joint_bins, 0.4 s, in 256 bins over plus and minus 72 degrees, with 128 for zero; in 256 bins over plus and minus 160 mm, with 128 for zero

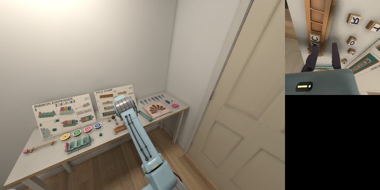R joints -7 58 -16 70 -1 64 33, 702 -13 66, 0 0 -100, 88 48 0, 37. Torso joints 517. Camera 20 142 730, 76 -41 -50, -47 -88 0

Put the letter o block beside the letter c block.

135 141 143 98 106 146 68 132 128
